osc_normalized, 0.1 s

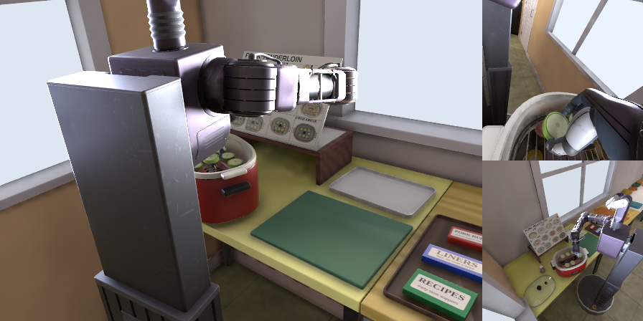R 249 94 190, -19 -10 -98, -44 90 -1, 28, tips 13 10 104, 12 63 105, 5 37 55, -8 36 49, -18 35 44. Base. Camera -515 -519 628, 75 50 -43, 52 -85 -8

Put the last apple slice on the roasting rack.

[-0.006, 0.041, -0.038, -0.006, 0.007, 0.012, 0.69, -0.001, 0.006, 0.000, 0.002, -0.014, 0.001, 0.000, 0.000, 0.000, 0.000, 0.000, 0.000, 0.000, 0.000, 0.000, 0.000, 0.000, 0.000]
